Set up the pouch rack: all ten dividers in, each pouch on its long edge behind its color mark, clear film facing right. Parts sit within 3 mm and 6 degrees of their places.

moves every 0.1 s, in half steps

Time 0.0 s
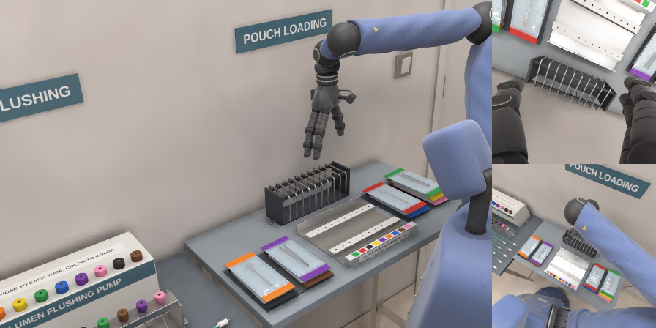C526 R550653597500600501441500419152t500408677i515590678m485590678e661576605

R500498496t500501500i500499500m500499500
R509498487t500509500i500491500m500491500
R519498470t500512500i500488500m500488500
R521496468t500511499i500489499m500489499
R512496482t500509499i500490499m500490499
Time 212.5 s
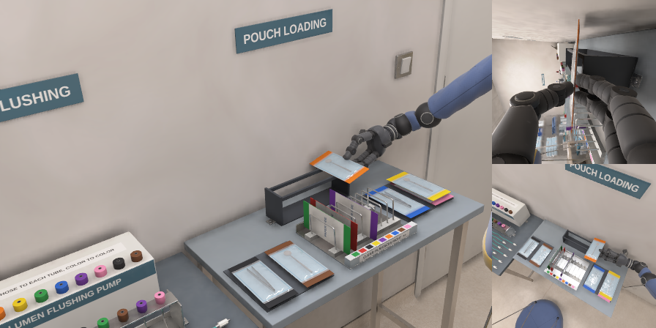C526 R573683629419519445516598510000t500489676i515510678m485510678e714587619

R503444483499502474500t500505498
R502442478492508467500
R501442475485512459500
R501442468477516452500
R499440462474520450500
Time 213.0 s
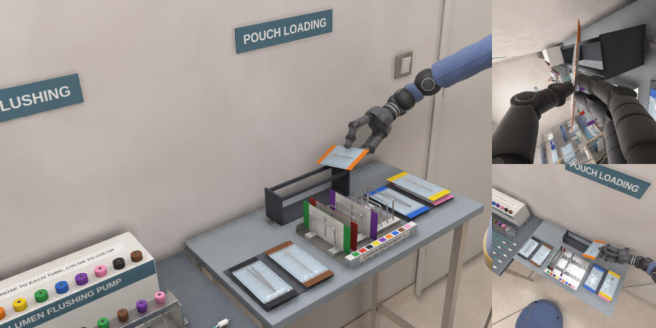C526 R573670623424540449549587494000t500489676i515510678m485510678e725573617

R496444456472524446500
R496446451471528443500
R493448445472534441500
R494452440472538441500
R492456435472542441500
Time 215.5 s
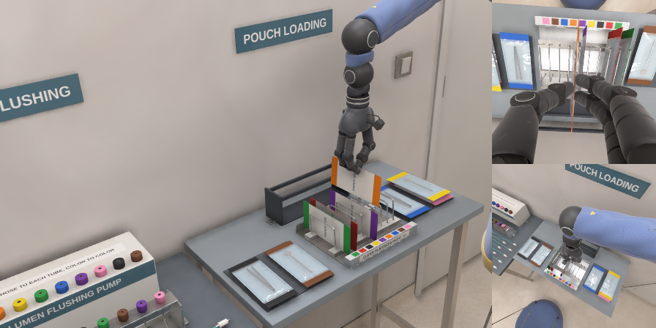C526 R566661571500600500417500444000t500489676i515510678m485510678e651538625

hold
R502496497
hold
R499498495
R499508486504500493500
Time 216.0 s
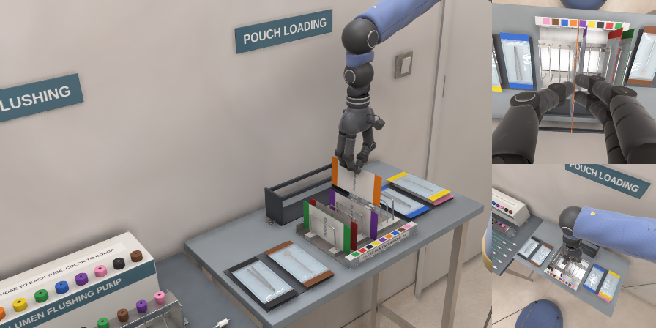C526 R566661571500600501417501444000t500489676i515510678m485510678e650538625

R502522478511500486500e423488485
R499540478511500486500e417496483
R499550486e446516489
R506554494502500497500
R509548501
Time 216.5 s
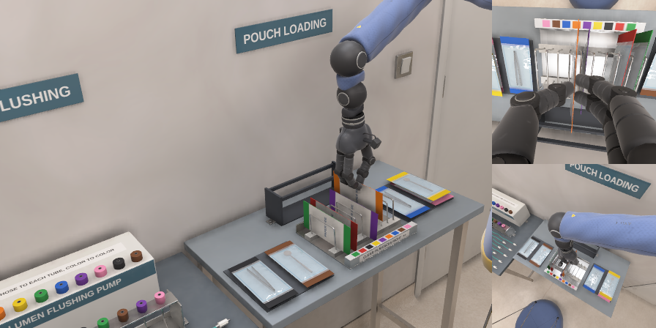C526 R567673568509599506418511444000t500489676i515510678m485510678e635539623

R509542501
R505532499
R501518498
hold
hold
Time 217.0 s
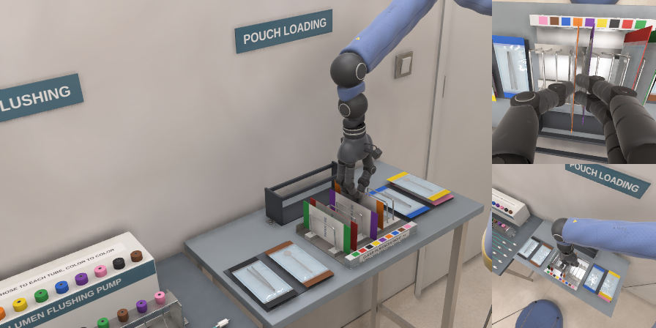C526 R567680569509599506418511444000t500489676i515510678m485510678e634545623

hold
hold
hold
R502504497
R504510498
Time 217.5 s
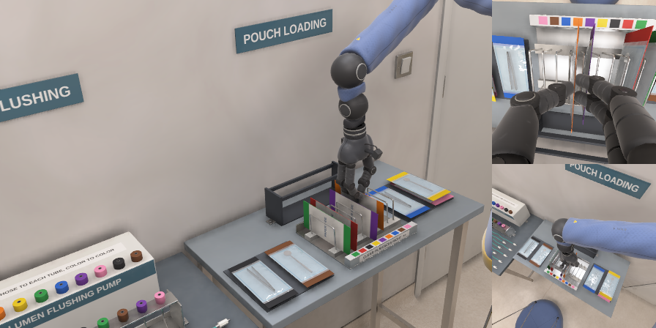C526 R568681569509599506418510444000t500489676i515510678m485510678e634545623

R505514499
R504512500
R503506499
Rt500503499i500497499m500496499
Rt500501500i500499500m500499500
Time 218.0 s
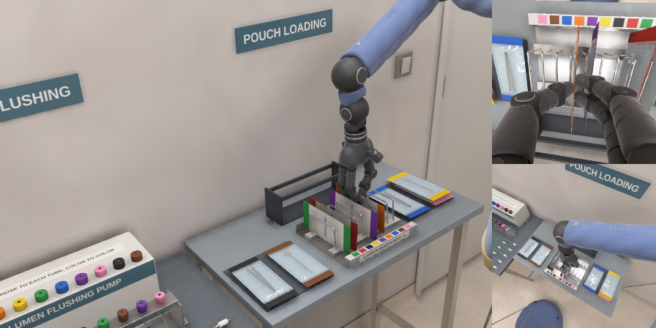C526 R568683569509599506418510444000t500489676i515510678m485510678e634547624

Rt500499500i500501500m500501500
Rt500498500i500502500m500502500
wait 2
Rt500499500
hold
Rt500499500i500501500m500501500
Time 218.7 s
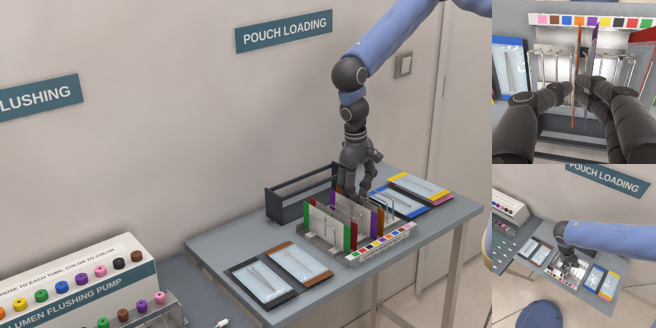C526 R568683569509599506418510444004t500486676i515513678m485513678e634547624

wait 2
R499488497
R499478495t500496500i500504500m500504500e502484497
R490466489500496500500t500487500i500513500m500512500
R479462481498488499500t500479500i500520500m500520500
R461470468498478499500t500475500i500526500m500526500
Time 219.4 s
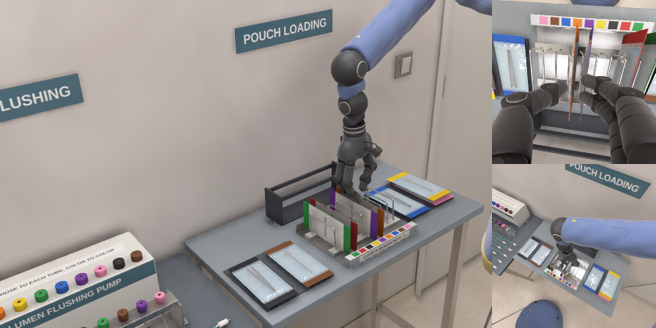C526 R566677568508599506420510441026t500475677i515523678m485523678e633542623

R447488457497470498500t500473500i500528500m500528500
R438496452496460500500t500474500i500527500m500527500e433498476
R438498452495452501500e439496478
R441498451493442500500e442496477
R441498451493436500500e443500475
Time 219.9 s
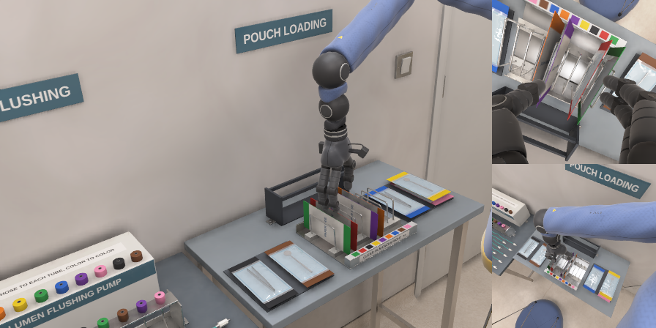C526 R551676556507600505449508414092t500442677i515556678m485556678e615541616

R440496453493436503500e445498472
R438496452493436503500e448496474
R438498452493434503500e447496471
R438498452493434503500e448498469
R438498452495434504500e452496471
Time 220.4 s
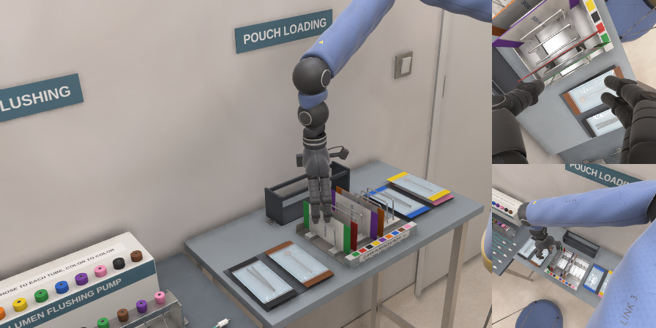C526 R534676544504600502506502400094t500441677i515557678m485557678e599539608

R438496452495434504500e451498469
R439496450495434504500e450496466
R439498450495434504500e451496464
R440498453498434503500e447490457
R438498452499434502500e442490452
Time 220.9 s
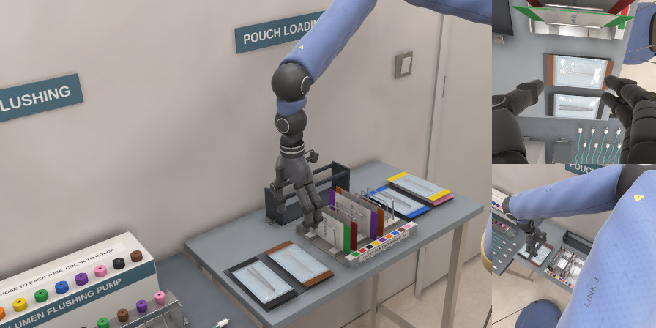C526 R517676532501600500562500422094t500441677i515557678m485557678e584536598

R438498452499436502500e441490446
R439498450499436502500
R441502451499436502500
R440506453499434502500
R443520455499434502500
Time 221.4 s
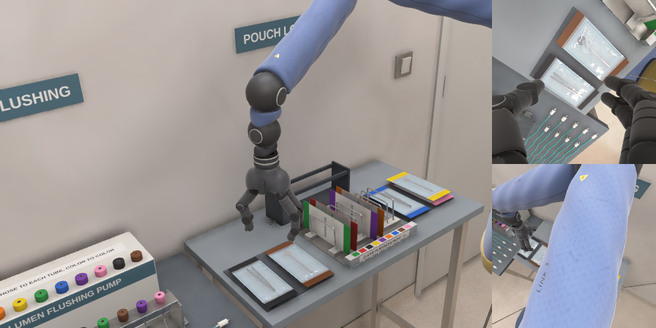C526 R501677520501600500595499470094t500441677i515557678m485557678e569534583

R448532458501434503500e447508441
R463546469501434503500e454512447
R479552481499436502500e467516462
R493554491499440502500
R499548497499446502500
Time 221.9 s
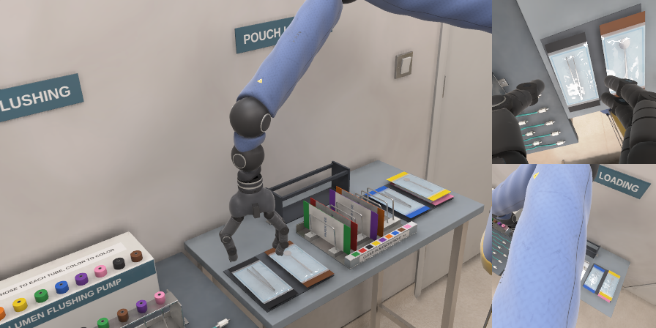C526 R492689514501600500596499528094t500441677i515557678m485557678e558536570

R502540497499456502500
R501532498500464500500
R499520497502474501500
R501514498502484501500e498522503
R502506497499492502500e505520512
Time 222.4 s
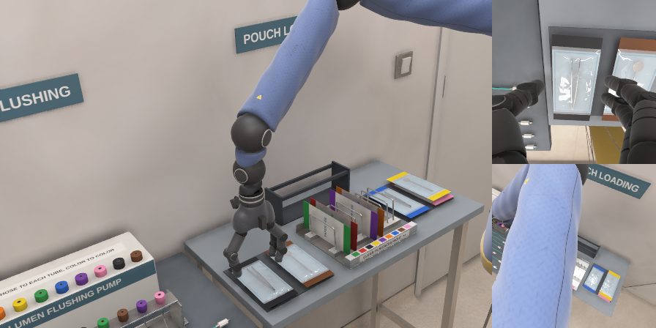C526 R492697514500600500583499555094t500441677i515557678m485557678e555540568

Re504514509
R501498498500500500500
hold
R500500496
R504508489501502498500
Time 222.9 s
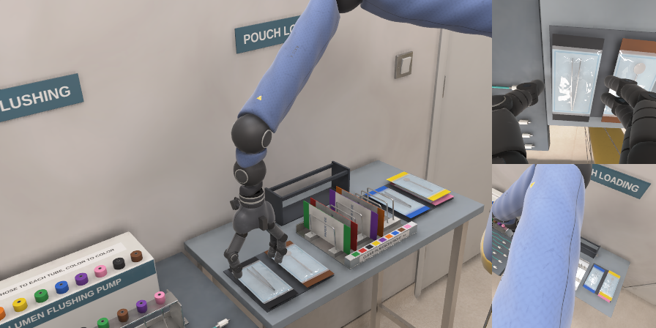C526 R492698514500600500583500556094t500441677i515557678m485557678e556541569

R508518482504504498500
R510522483504504498500
R508522486
R505524491501502498500
R501524494
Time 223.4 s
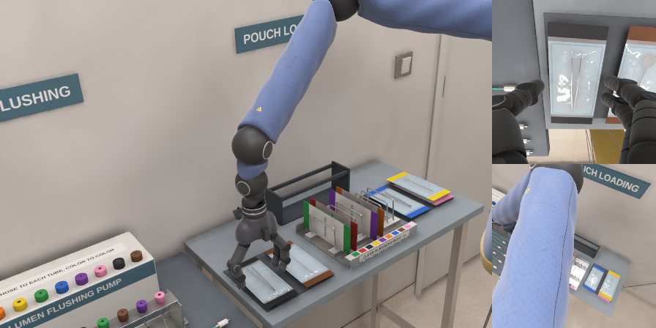C526 R494704511502600501584497554094t500441677i515557678m485557678e553546566

R499522497e495530497
R499516497e500532504
R501508498e501526505
R501502498e501514503
Re501510503
